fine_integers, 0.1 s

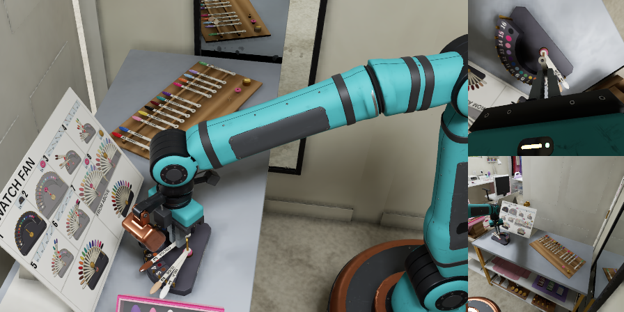R 696 -2 851, 0 0 -100, -65 76 0, 8. Camera 697 738 1729, -11 -74 -66, -99 12 3
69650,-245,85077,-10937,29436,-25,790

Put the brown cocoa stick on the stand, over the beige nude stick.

69721,-86,84695,-10924,29419,7,0
